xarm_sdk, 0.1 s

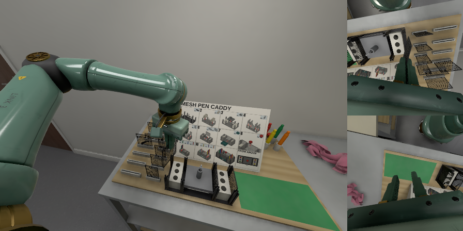R 434 -327 281, -1 0 -100, -58 81 0, 29. L 410 160 224, 1 2 -100, 19 98 2, 2. Base. Camera 150 35 547, 76 33 -56, 39 -92 0
right.set_servo_cartesian([433.9, -327.1, 280.5, 179.8, -0.6, -144.6])
right.set_gripper_position(225)
left.set_servo_cartesian([410.0, 160.3, 223.5, 179.0, 0.2, 169.0])
left.set_gripper_position(16)
base.move(0.0, 0.0, 0.0)

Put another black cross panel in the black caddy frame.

right.set_servo_cartesian([433.9, -327.3, 280.5, 179.8, -0.5, -144.6])
left.set_servo_cartesian([410.6, 132.1, 222.1, 179.4, 0.4, 178.5])
left.set_gripper_position(1)
base.move(0.1, 0.2, 0.0)
